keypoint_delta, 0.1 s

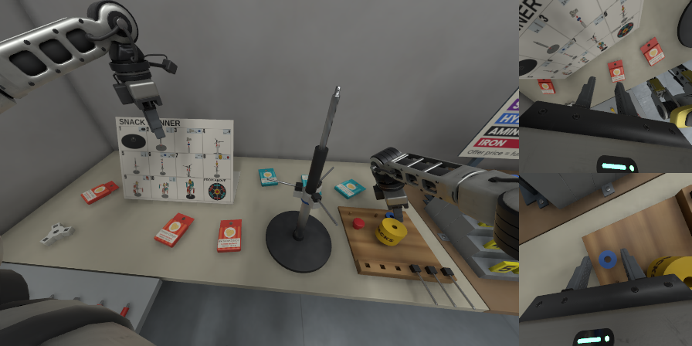R 446 460 354, 48 87 -13, -27 0 -96, 53. L -266 204 415, 0 100 0, 64 0 -76, 36. Base. Head 20 40. Camera 506, 0 64 77, 100 0 0

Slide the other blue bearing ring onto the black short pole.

R499517498501498502503498502 L500500500 B500500500
